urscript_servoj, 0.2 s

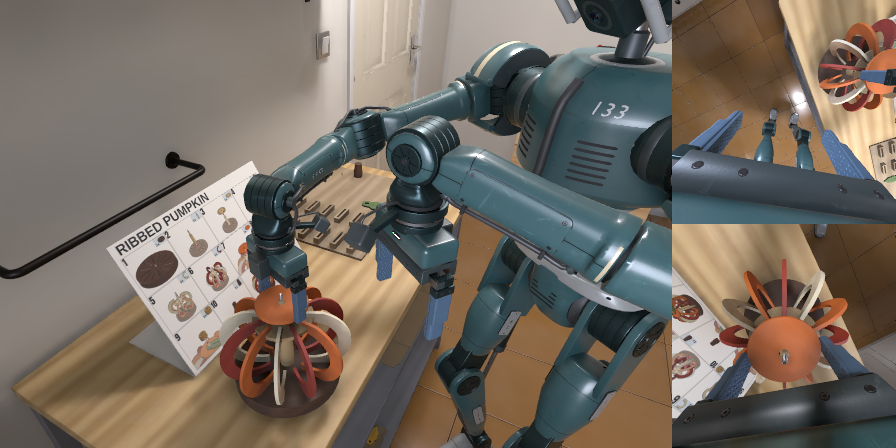R joints 76 13 -74 54 -108 92 22, 591 -102 191, -1 0 -100, -31 95 1, 95. L joints 91 29 -78 93 -89 102 -116, 477 110 327, 0 0 -100, 0 -100 0, 110. Torso joints 470. Base. Camera 734 462 719, -34 -77 -54, -91 41 -1
servoj([1.3214, 0.2202, -1.2890, 0.9468, -1.8916, 1.6122, 0.3755]) # right
rq_move(36) # right
servoj([1.5837, 0.5134, -1.3680, 1.6250, -1.5477, 1.7789, -2.0264]) # left
rq_move(0) # left
set_torso([0.470])
set_base([0.000, 0.000, 0.0000])

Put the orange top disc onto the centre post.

servoj([1.3128, 0.2182, -1.2932, 0.9415, -1.8958, 1.6009, 0.3731]) # right
rq_move(59) # right
set_base([0.000, 0.000, 0.0001])
